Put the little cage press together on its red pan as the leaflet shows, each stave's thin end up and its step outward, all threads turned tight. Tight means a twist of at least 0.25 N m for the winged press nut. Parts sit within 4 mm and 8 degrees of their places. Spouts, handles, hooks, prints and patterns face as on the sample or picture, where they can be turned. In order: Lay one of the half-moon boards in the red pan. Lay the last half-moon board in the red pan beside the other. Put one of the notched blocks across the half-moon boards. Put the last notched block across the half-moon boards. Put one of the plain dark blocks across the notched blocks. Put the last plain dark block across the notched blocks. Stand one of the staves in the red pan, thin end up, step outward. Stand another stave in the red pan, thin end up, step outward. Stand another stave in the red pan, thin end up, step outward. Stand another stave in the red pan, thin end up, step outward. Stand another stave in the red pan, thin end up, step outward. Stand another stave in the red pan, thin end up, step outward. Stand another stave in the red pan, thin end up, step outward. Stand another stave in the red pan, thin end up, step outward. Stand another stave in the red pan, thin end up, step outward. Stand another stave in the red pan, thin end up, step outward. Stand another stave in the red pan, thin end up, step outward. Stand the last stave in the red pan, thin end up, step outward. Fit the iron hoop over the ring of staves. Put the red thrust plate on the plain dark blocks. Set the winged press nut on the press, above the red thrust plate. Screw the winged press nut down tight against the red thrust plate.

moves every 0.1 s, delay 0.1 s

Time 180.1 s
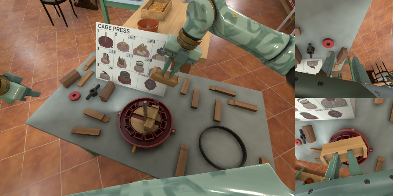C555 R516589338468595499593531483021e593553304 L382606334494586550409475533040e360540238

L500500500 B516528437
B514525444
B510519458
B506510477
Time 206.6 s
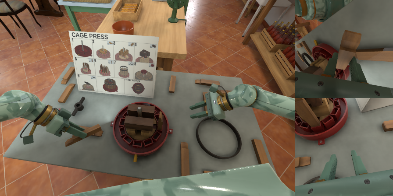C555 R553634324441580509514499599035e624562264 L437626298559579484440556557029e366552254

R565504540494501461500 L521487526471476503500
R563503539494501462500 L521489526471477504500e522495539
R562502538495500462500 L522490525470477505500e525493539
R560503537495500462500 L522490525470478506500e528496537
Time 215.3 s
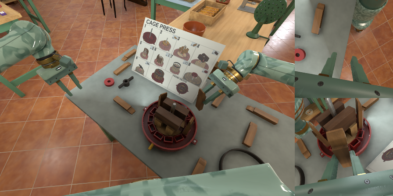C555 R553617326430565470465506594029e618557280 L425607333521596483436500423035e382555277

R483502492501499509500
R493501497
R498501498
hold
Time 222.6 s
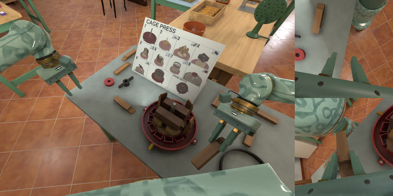C555 R552604279452566442471550581029e629545263 L425607333521596483436500423035e382555277

R512460526490527474500
R511464527490527476500
R510467527490528476500
R508472528490528477500
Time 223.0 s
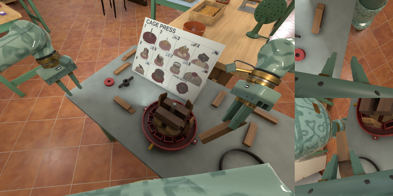C555 R557588290457575449523563574029e629542264 L425607333521596483436500423035e382555277

R507477529490529477500
R504483531489530478500e491495520
R501489533489531479500e489497522
R498497534490530480500
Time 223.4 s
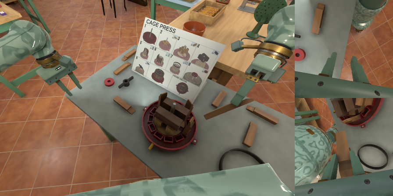C555 R560580303462580454569558544029e625540272 L425607333521596483436500423035e382555277

R494504536490531480500
R490513538490532481500
R485522539490531481500
R480531539490531482500
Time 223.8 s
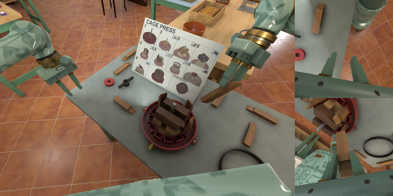C555 R558582316465583457591541505029e620542281 L425607333521596483436500423035e382555277

R476538537490532482500
R472545530490531483500
R469547522492528485500
R471542510494522489500
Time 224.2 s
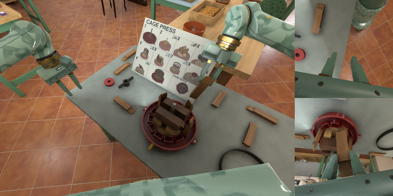C555 R549597331468585459590514459029e607549294 L425607333521596483436500423035e382555277

R474534501496515492500
R482522495498508496500
R489513494500503498500
R495505496
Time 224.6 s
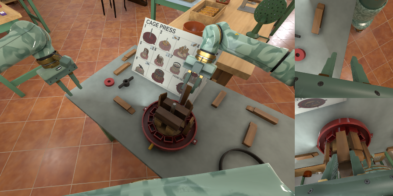C555 R539611334469586460579500438029e599558298 L425607333521596483436500423035e383555277

hold
R500499499
hold
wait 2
R498501496
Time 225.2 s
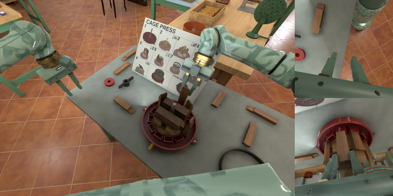C555 R538612333469587461578500438029e599559298 L425607333521596483436500423035e382555277

R496502493
R496505492
R497507494
R498512496
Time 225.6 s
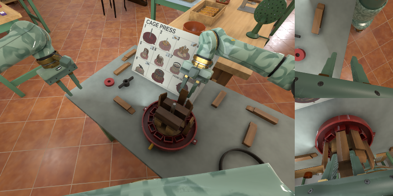C555 R536613330469587461578500438029e599560297 L425607333521596483436500423035e383555277

R499516498
R500517499
R501514500
R501507500
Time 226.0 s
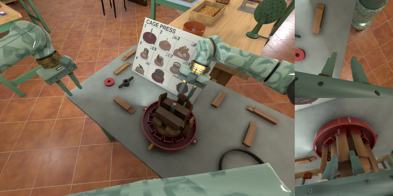C555 R536620330469587461578500438029e598563296 L425607333521596483436500423035e383555277

R500502499
R500501499500500500500
hold
R500501499500500500510
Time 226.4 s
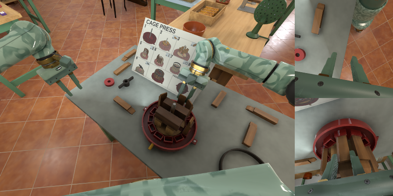C555 R536621330469587461578500438029e598563296 L425607333521596483436500423035e383555277

R500501499500500500506
hold
R501497501
R502495502
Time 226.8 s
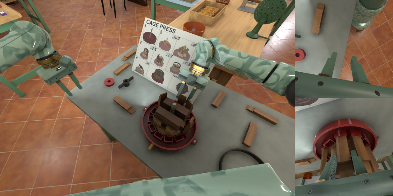C555 R536621330469587461579500438035e598563296 L425607333521596483436500423035e383555277

R504490504
R507485506499501499500
R514482507498505494500
R522482507496509488500
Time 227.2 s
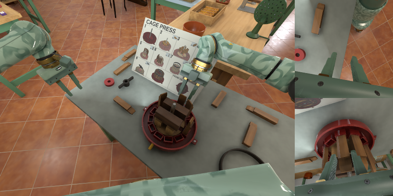C555 R539616332471587460577497436035e599560297 L425607333521596483436500423035e383555277

R535486505494514481500
R546491503493518476500
R556498500494520473500
R561503497495521471500
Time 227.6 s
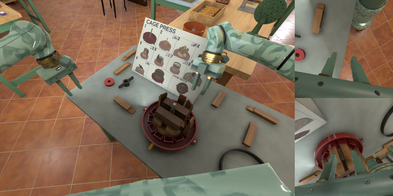C555 R554612334485589457559473424035e601554298 L425607333521596483436500423035e383555277

R565507495496522470500
R566509495498521470500
R566512494499520470500
R568514493501520470500
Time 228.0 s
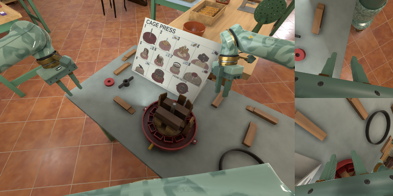C555 R580615331509588454517453414035e606549295 L425607333521596483436500423035e382555277

R568516492503520470500
R567518492504520469500
R566520492505519469500e502504497
R565522493507518469500e499506500
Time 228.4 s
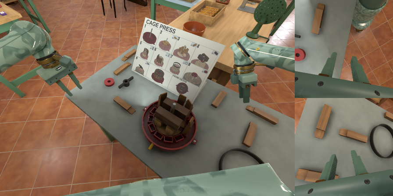C555 R608622328531581450472458414035e610549292 L425607333521596483436500423035e382555277

R560523493508516469500e495510502
R555525493509515470500e490514505
R543524495509512475500e488516505
R531523496508509480500e486520506
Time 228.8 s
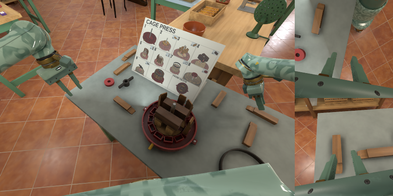C555 R632631325551568448440486422035e608553292 L425607333521596483436500423035e382555277

R518518498505505488500
R509512499502502494500
R503506499
hold
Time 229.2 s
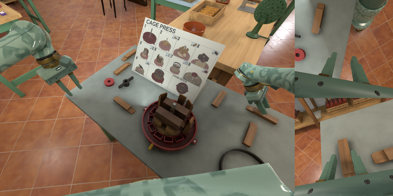C555 R638638324558563448433499426035e603560294 L425607333521596483436500423035e382555277

hold
R500500500501500500500
hold
hold
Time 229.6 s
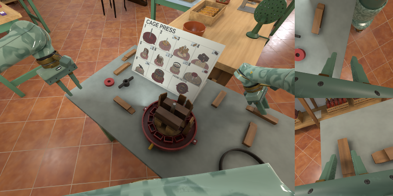C555 R638638324558563448433500426035e603560294 L425607333521596483436500423035e382555277

R500501499500500500519
R501503499500499500500
R501509499
R500514498500498500500
R500513498
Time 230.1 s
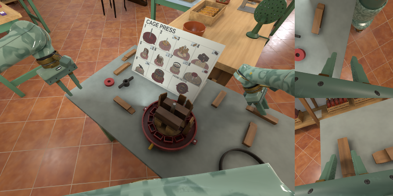C555 R639640323558563449434500425035e602561294 L425607333521596483436500423035e382555277

R500509500
R500505500
hold
hold
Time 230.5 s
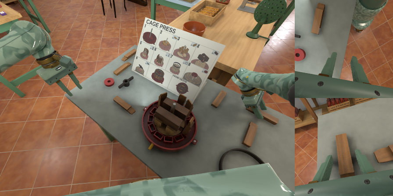C555 R639644323559563449435500424054e600565294 L425607333521596483436500423035e382555277

hold
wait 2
R500499499500500500460
R500499499500500500460
R500499500500500500460
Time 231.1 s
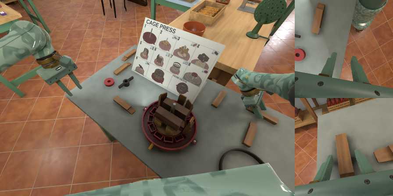C555 R639644323559563449435500424029e600565294 L425607333521596483436500423035e382555277

R500500500500500500490
R500499500500500500490
R500498499500500500490
R500493499
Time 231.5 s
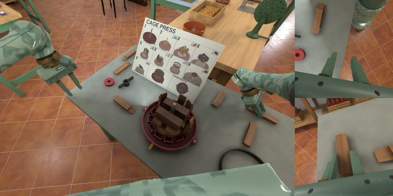C555 R639644323559563449435500424029e600565294 L425607333521596483436500423035e382555277

R499486500
R495476501499500502500
R488466501498498505500
R478458502495495510500
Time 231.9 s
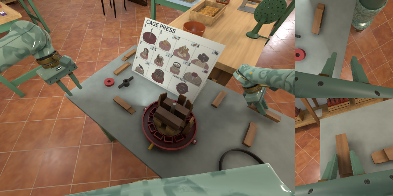C555 R637637324558564449435498424029e603560294 L425607333521596483436500423035e382555277

R465454503491491516500
R454454504488488521500
R445456504487486524500
R441460503488486524500
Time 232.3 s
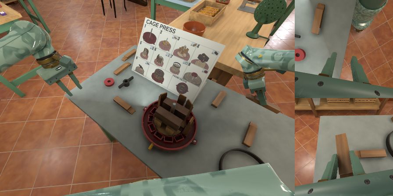C555 R622619325549571449450475417029e610545292 L425607333521596483436500423035e382555277

R438462502488485525500
R436465502489484525500
R434467503490483526500
R432470504490482526500
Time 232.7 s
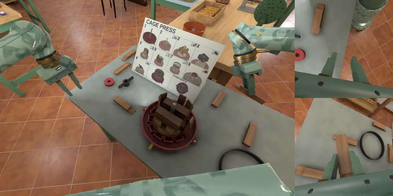C555 R596604327534578447483450415029e608536295 L425607333521596483436500423035e382555277

R432474505491481526500
R430478506492480527500
R429484508492478528500
R431491511492477529500
